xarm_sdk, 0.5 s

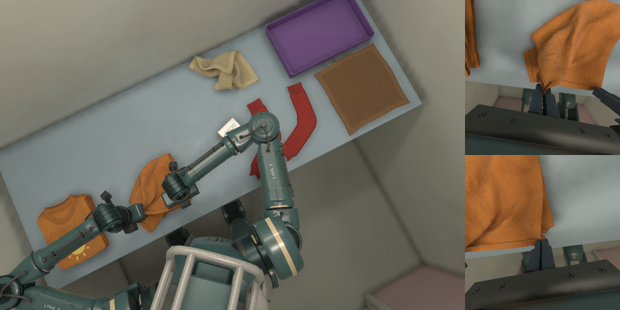R 284 -13 885, -14 8 -99, 2 -100 -8, 2. L 290 143 915, -13 -12 -98, 0 -99 12, 4. Base. Camera 207 -154 2061, 12 -6 -99, -45 -89 0
right.set_servo_cartesian([284.5, -13.2, 885.0, -175.1, 7.9, 1.6])
right.set_gripper_position(14)
left.set_servo_cartesian([290.2, 142.5, 914.5, 173.1, 7.5, -1.0])
left.set_gripper_position(32)
base.move(0.0, 0.0, 0.0)

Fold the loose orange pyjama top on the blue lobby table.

right.set_servo_cartesian([314.5, -17.3, 925.5, -173.7, 4.4, 1.3])
right.set_gripper_position(0)
left.set_servo_cartesian([317.2, 145.4, 944.0, 174.3, 4.7, -0.5])
left.set_gripper_position(21)
base.move(0.0, -0.3, 0.0)
